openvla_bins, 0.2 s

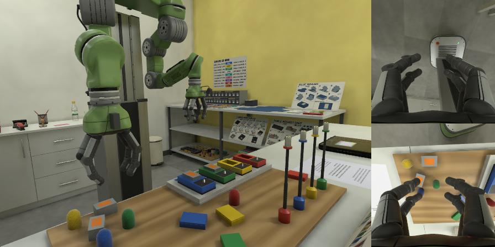R -162 107 477, 4 98 18, 77 -14 62, 50, tips 18 -33 146, 18 33 147, -18 33 146, -18 -33 146. L 48 -31 1031, 3 99 17, -64 15 -75, 49, tips 18 33 147, 18 -32 147, -18 -32 147, -18 32 147. Base. Camera 1057, -3 -99 -17

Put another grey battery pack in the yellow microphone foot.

116 158 112 129 170 135 101 128 128 128 128 128 128 128 128 128 128 128 128 128 128 128 128 128 128 100 128 128 128 128 128 128 128 128 128 128 128 128 128 128 128
